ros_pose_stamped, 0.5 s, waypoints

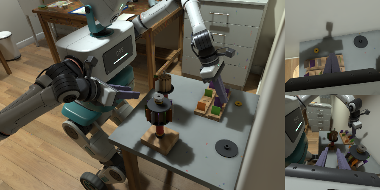R 306 -158 184, 21 81 -54, 97 -25 0, 36. L 581 77 79, 42 0 -91, 1 -100 0, 0. Base. Camera 686 -653 652, -44 65 -61, 86 51 -7
right_pose: {position: {x: 0.3059, y: -0.1580, z: 0.1844}, orientation: {x: -0.693, y: -0.540, z: -0.378, w: 0.292}}
right_gripper: {position: 0.0356}
left_pose: {position: {x: 0.5814, y: 0.0773, z: 0.0792}, orientation: {x: -0.976, y: -0.003, z: -0.217, w: 0.001}}
left_gripper: {position: 0.0000}
base: {forward: 0.0000, left: 0.0000, turn_left: 0.000}

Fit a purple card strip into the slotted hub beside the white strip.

left_pose: {position: {x: 0.5223, y: 0.0271, z: 0.1636}, orientation: {x: -0.952, y: 0.211, z: -0.214, w: -0.047}}
